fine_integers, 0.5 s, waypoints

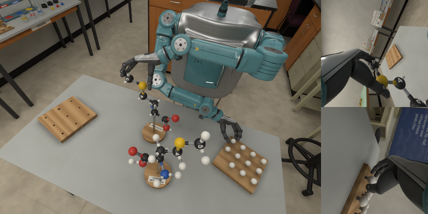R 365 244 44, 64 52 -56, -63 78 0, 34, tips 15 22 124, 24 71 125, 6 71 125. L 453 -234 336, 47 -21 -86, 6 98 -21, 96, tips 15 12 123, 24 -106 124, 6 -106 125. Base. Camera 899 14 779, -61 -19 -77, -36 93 5
36482,24364,4377,-7336,20657,3885,3382,1514,2239,12414,2383,7133,12514,620,7111,12493,45326,-23391,33554,121,26333,-2968,9600,1548,1222,12300,2414,-10556,12437,633,-10618,12534,0,0,0

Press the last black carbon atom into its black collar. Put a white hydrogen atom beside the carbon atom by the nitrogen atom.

36637,24547,4210,-7336,20658,3885,2537,1522,2970,12318,2388,6677,12423,619,6652,12402,45402,-23454,33355,121,26335,-2969,8675,1538,483,12502,2408,-10131,12546,629,-10088,12531,-4,-8,1
